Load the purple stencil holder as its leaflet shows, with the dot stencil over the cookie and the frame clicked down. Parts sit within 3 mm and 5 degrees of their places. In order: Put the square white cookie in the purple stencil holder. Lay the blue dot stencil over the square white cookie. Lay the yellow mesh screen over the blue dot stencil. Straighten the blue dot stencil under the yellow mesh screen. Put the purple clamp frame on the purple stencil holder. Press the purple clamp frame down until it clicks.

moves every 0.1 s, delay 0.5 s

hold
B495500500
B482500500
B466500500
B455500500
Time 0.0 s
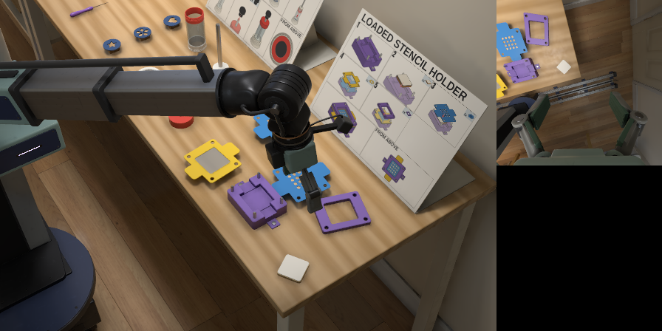C548 R521746456515599494536488407096e490698469

B452500500
B459500500
B472500500
hold
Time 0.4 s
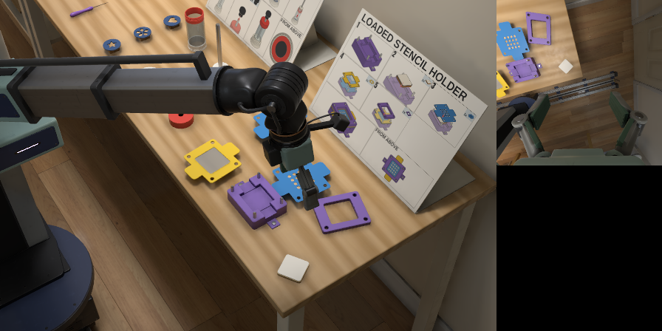C548 R518746460515599494536489407096e489698472

hold
hold
hold
hold
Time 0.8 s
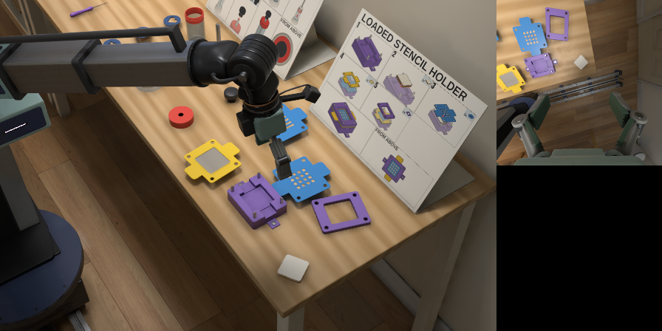C548 R508746477515599493536488407096e478698488

hold
R501505498502497500500
R502510495505494499496
R503519491509489498500
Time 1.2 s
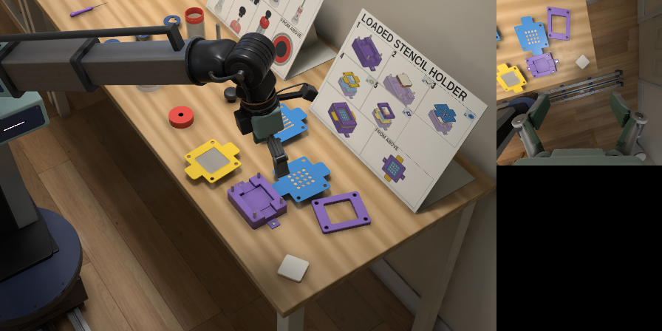C548 R507746477515599494536488407096e477698490

R504525489512486497493
R505530487514484496500
R505532487515483495500
R505534486515483494500
R505534486515483493495
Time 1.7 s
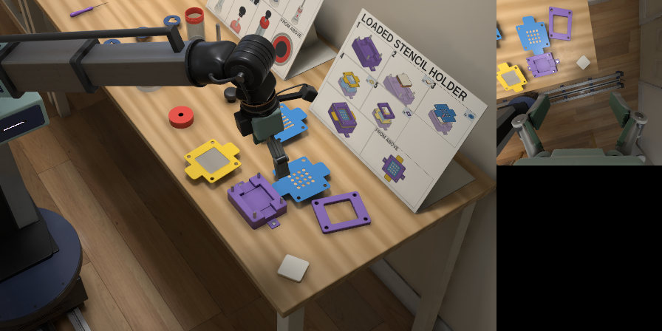C548 R507747477515599496538490408096e477699488

R505535486515484491500
R506536487514485490497
R505537486514486489500
R506538487514486489500
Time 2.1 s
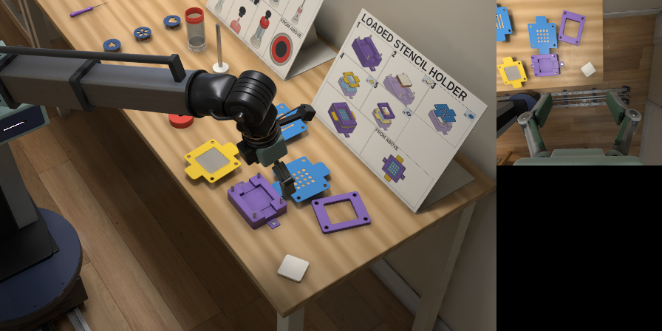C548 R509756473518597513553501415089e477708476

R505539486515487488500
R506540486515487487495
R505541485515488486500
R505541486514489485500
